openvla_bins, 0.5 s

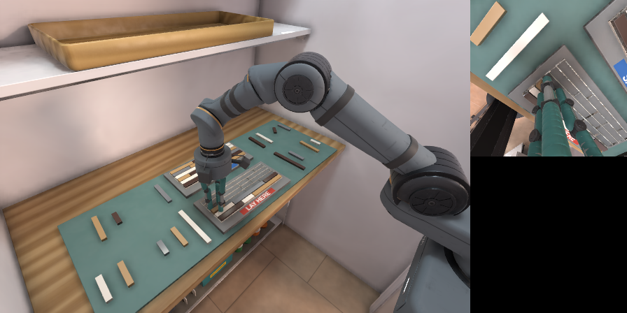R -58 150 734, 1 83 56, -69 -40 60, 24. Camera 612, 4 -79 -61

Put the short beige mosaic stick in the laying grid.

128 128 129 128 128 128 70
